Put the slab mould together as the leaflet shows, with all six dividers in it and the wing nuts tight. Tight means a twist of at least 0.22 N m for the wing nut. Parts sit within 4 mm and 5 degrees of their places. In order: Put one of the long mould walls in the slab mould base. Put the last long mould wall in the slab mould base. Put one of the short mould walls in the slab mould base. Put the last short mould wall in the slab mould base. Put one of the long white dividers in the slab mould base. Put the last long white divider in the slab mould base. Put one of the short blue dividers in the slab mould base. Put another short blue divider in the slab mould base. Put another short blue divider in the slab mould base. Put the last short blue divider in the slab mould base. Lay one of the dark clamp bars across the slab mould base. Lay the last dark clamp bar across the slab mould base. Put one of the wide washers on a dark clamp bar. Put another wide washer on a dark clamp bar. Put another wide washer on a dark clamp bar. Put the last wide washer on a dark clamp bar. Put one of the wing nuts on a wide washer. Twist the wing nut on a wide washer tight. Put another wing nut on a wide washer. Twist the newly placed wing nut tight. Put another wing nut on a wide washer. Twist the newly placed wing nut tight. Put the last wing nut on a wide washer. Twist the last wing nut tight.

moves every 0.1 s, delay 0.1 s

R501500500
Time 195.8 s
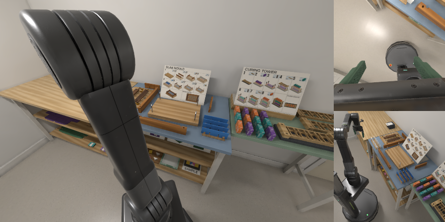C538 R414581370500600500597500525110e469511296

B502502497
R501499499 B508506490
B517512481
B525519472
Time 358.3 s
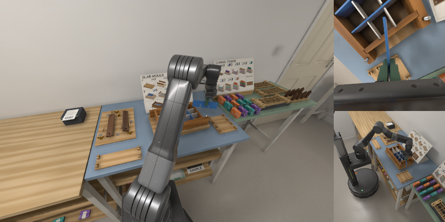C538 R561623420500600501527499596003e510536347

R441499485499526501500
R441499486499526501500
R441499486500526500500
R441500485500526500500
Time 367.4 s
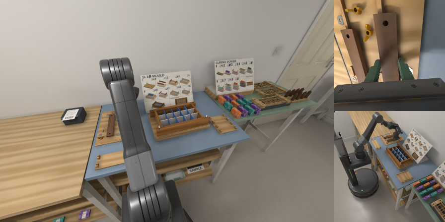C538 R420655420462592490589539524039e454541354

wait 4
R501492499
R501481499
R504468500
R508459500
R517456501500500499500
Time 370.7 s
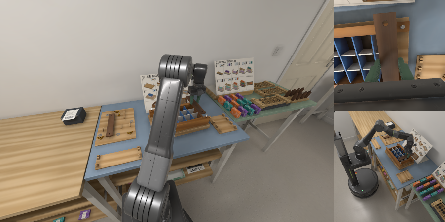C538 R548625429497600500595503530039e505539353

R513506500
R504503499
hold
hold
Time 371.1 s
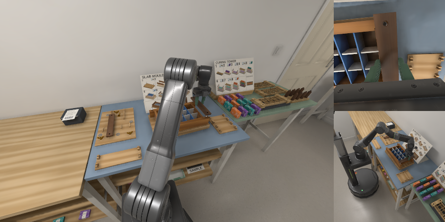C538 R556628430500600500595500530039e509541354

hold
hold
R498498499
R497498499
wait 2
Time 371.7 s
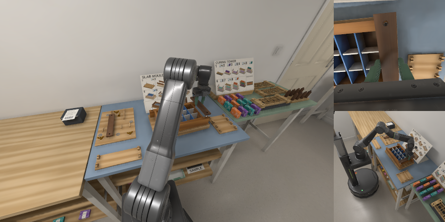C538 R555628430500600500595500531039e508541354

hold
R500500498
R500501498
R500503498500499500500
R499504499
R499504499500500500500
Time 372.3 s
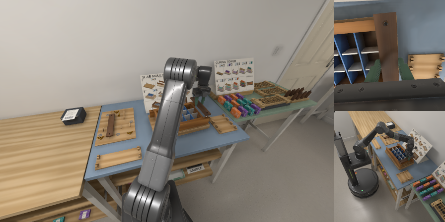C538 R555629429500600500595500531039e509541355

R499504499
R499504498
R499504498
R499504499
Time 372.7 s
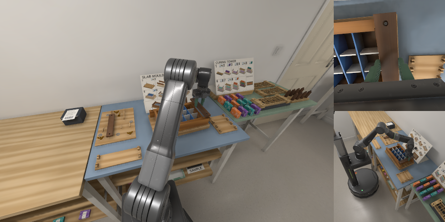C538 R555631429500600500595500531039e509542355

R500505499
R500504499
R499504499
R499504499
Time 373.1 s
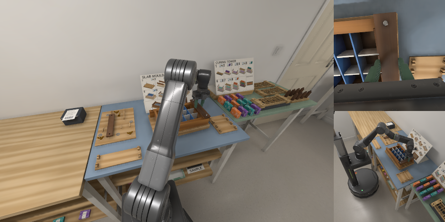C538 R555634430500600500595500531039e509543356

R499504499
R499503499
hold
hold
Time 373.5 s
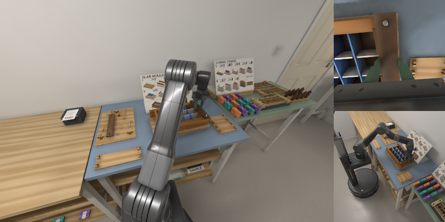C538 R555636430500600500595500531039e509543356

R499500499500500500517
hold
hold
hold
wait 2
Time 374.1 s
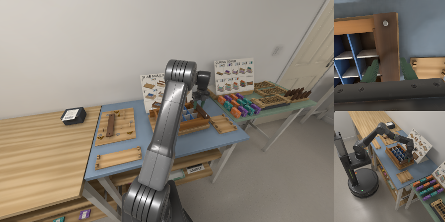C538 R555636430499600500595501531056e509543356

R500494498
R499486498
R489483497
R472486494500500500497
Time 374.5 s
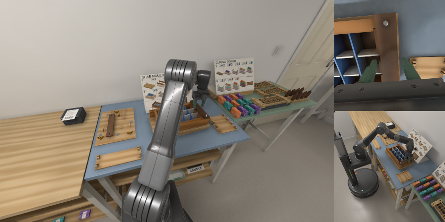C538 R554633429500600500595500531056e508541355

R458490491
R451494490501501500500
R449497489
R448498489
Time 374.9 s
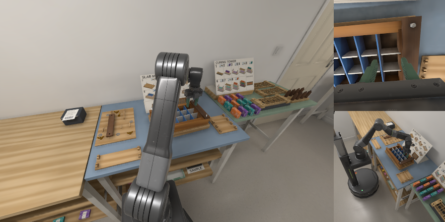C538 R539629427500600501595500530053e500535350

R448498490
R448499490
R448499489500501501500
R448498489
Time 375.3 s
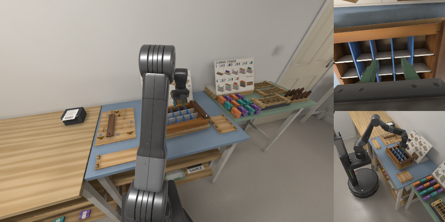C538 R516629423500600501595500530053e489529344

R449499489
R449499490500501500500
R448499490
R448499489
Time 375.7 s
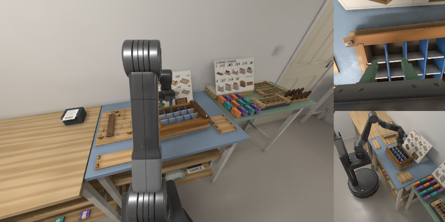C538 R493629419500600501596500529053e479525338

R449499489
R449499490
R449500489500501501500
R449500489
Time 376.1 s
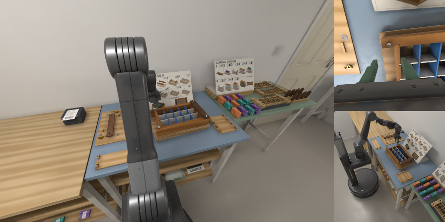C538 R470629415500600501596500528053e470523334

R449499490
R449499490
R449499490501501500500
R449499490
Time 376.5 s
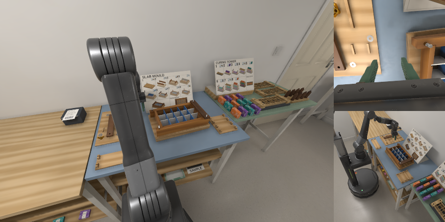C538 R447629410500600501596500527053e462523331

R449500489
R449500489500500501500
R450501490
R450505490
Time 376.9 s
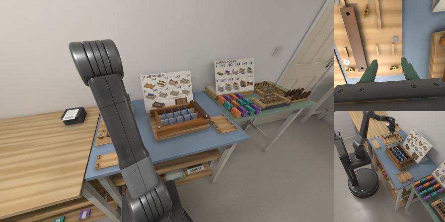C538 R424629406500600502596499526053e453525329

R453509491500501501500
R459513491
R471515493
R485515497
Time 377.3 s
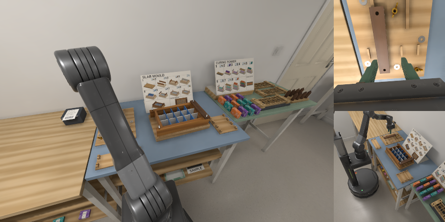C538 R403633402500600502597500525053e442529330

R495511499
hold
hold
hold
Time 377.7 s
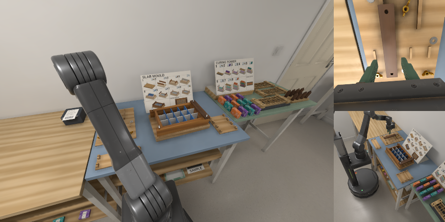C538 R399638402499600502597500526053e439531332

R501499499
hold
R503499499
hold
hold
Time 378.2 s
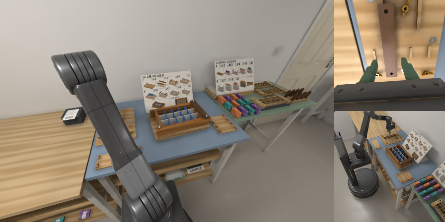C538 R399638402499600502597500526053e439531332

hold
R501506500500500499500
R501513500
R500522500501500498500
R501527500501500497500
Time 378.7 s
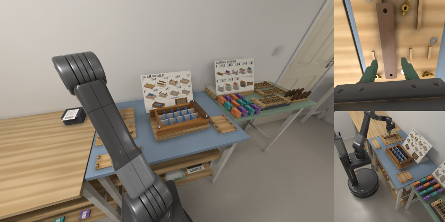C538 R399641402500600502597499526053e438532333

R501527500
R502523500
R502516500
R501509500
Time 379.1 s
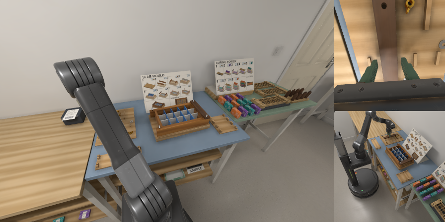C538 R399653402503600502597496526053e434537337

R501503500
hold
hold
R501499499500500499460
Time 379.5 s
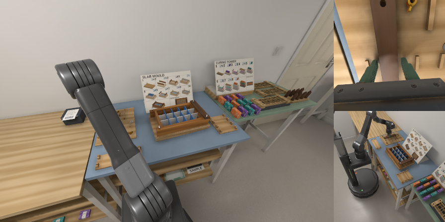C538 R399655402503600503597497526053e433538338

R501500499500500499460
R501500500500500500460
R501499500
hold
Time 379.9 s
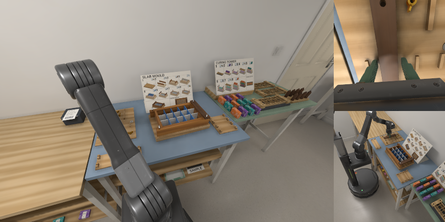C538 R400656402504600502597496526043e432539338

R501499499501500500490
R501499499501500500490
R501499499500500500490
hold
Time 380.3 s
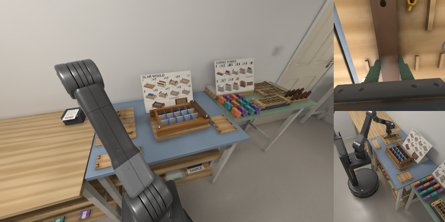C538 R399656402504600503597495526039e432539338

hold
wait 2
R501490499
R502479499
R505466499
